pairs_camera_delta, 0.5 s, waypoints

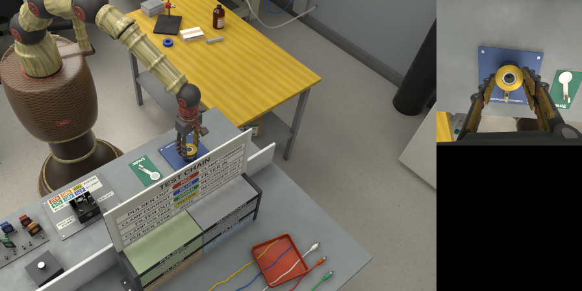R -112 10 1525, -5 62 78, -69 54 -48, 56. Base. Camera 1261, 4 -63 -78

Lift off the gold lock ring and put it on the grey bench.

position x=-3 y=-11 z=-27 rotation rx=-0.1 ry=+0.3 rz=+0.4 grip=-9
